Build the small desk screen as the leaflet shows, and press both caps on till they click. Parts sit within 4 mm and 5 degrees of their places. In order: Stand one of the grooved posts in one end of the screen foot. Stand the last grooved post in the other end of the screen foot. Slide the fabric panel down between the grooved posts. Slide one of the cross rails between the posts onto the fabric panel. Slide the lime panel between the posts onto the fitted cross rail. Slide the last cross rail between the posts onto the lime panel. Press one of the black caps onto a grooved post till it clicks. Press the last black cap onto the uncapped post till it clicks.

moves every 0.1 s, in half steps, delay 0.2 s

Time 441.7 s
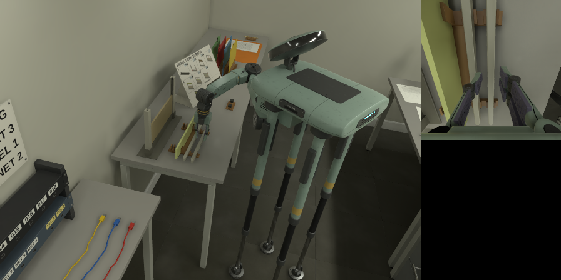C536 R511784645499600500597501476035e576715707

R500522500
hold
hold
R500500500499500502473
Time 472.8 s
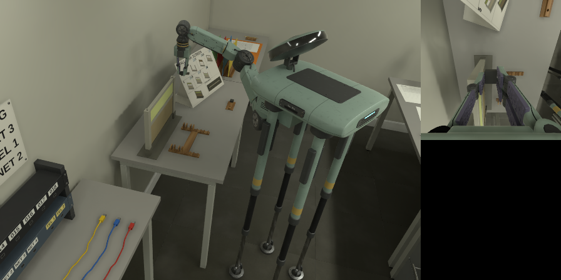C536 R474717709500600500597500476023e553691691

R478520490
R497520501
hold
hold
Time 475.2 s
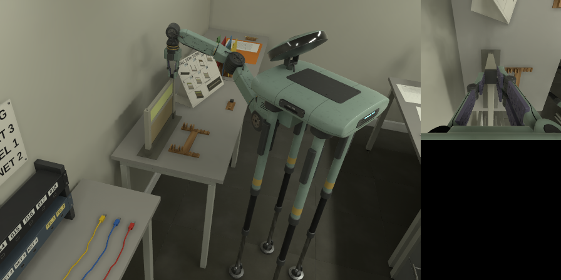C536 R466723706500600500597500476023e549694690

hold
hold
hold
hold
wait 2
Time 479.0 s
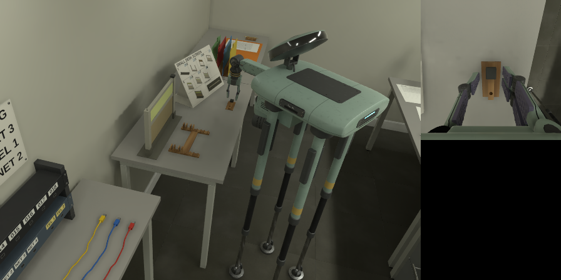C536 R560783763500600499597500476046e626726702

R500512500
R499524497
R499530497
R501528498
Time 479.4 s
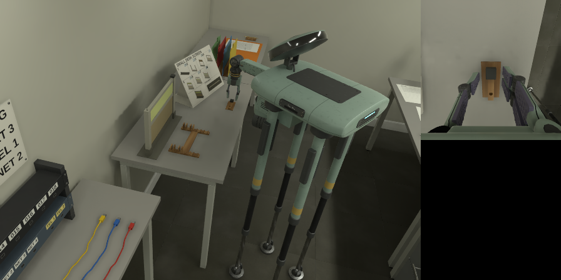C536 R560786763500600500597500476046e627727702

R501518498
hold
hold
R500500500502500501467
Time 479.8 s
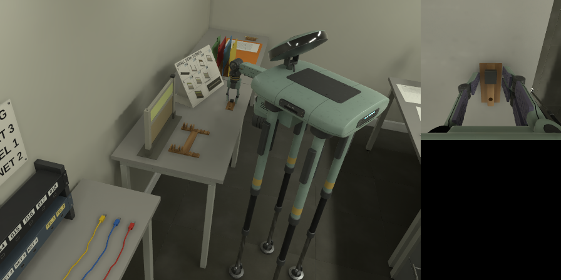C536 R560789762500600500597500476046e627729702

hold
hold
hold
hold
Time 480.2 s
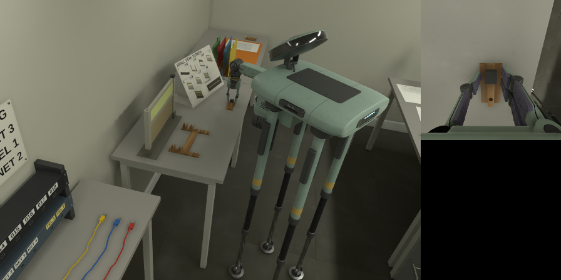C536 R560789762500600500597500476034e627729701

hold
hold
hold
hold
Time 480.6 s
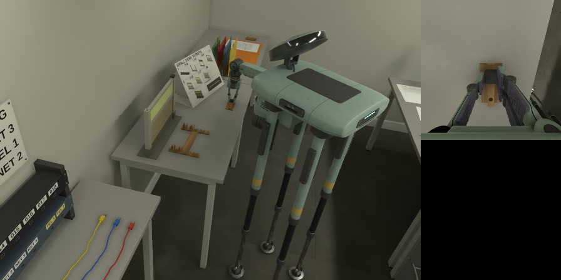C536 R560789762500600500597500476023e627729701

hold
R502484501
R500466500
R491440491
R479426475
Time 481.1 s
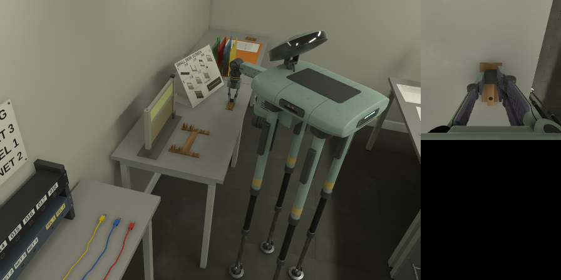C536 R560784762500600501597501476023e627727701

R461430451
R444444430
R434458419498500499500
R433462416
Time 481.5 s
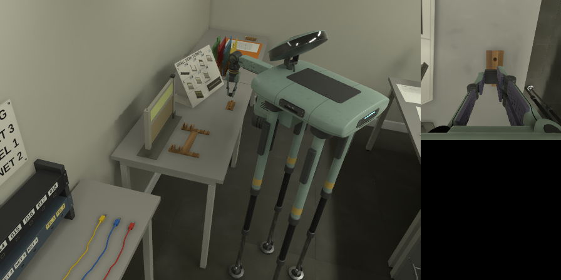C536 R551771751500600501597500476023e627720701

R433464416
R433464416e473480507
R431464416e467482509
R433464416e463478509
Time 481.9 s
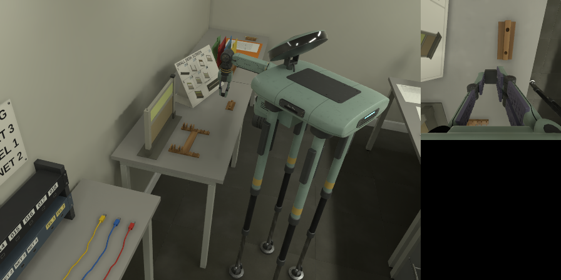C536 R539765736500600501597500476023e622715702

R431462416e456472509
R433462416e452474509
R432464418
R433464416
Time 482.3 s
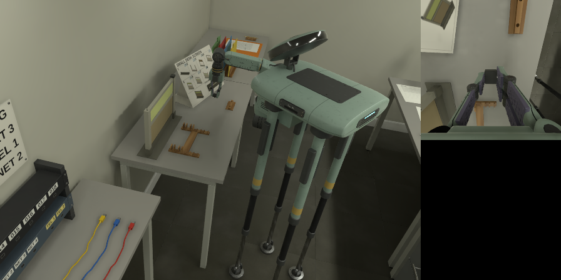C536 R524756717500600501597500476023e613709703

R431462416
R433462416
R431462416
R434464417
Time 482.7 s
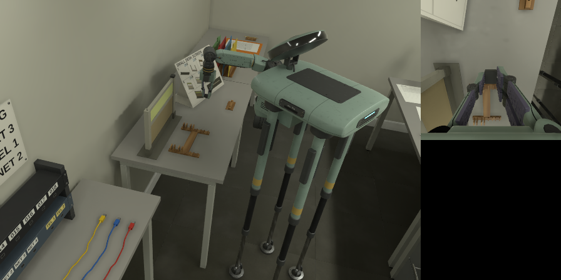C536 R512749701500600501597500476023e601702704

R434464419
R434464419500498500500
R433464416e419474485
R431462416e411492488
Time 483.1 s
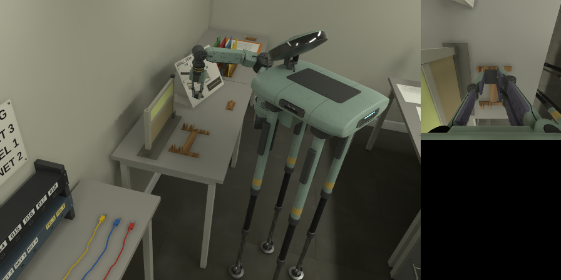C536 R498742684501600501597500477023e585695702

R433462416e406502485
R434464417e410496476
R433464416e413482465
R433462416e416474457
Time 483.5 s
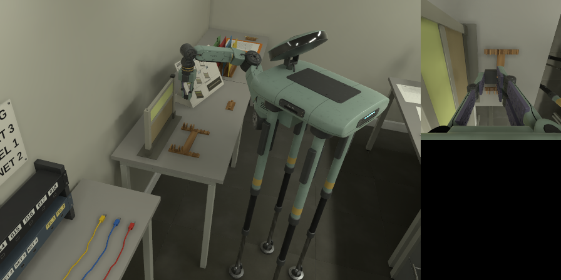C536 R485734667501600500597499477023e566693698

R431462416
R431462416e411490449
R434464419e410506448
R433464416e413502440
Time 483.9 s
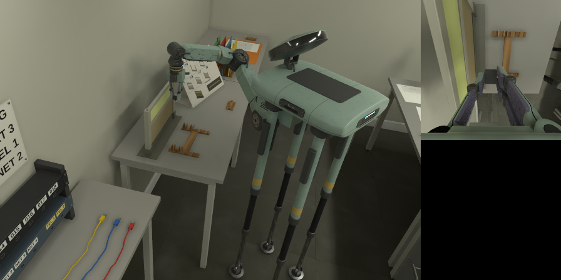C536 R469725647501600500597499477023e548689687

R433464416e420490429
R433464416
R431464416
R433466416
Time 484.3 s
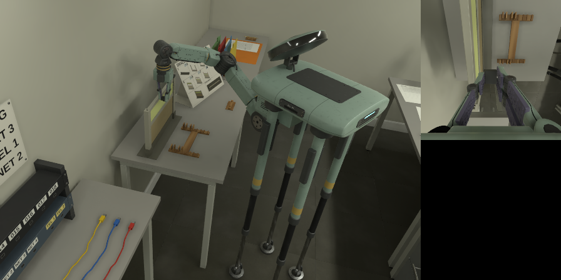C536 R457719633501600500597499477023e531688673

R440480424
R448500435
R465520460
R485528484
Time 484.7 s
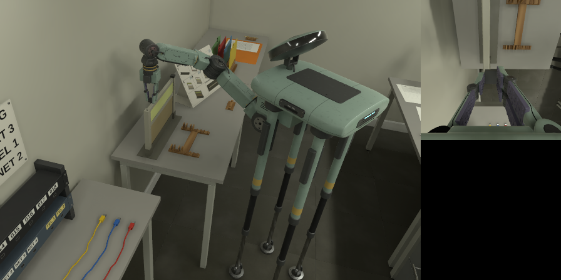C536 R445714616501600500597499477023e519687654

R496522500
hold
R500502500
hold
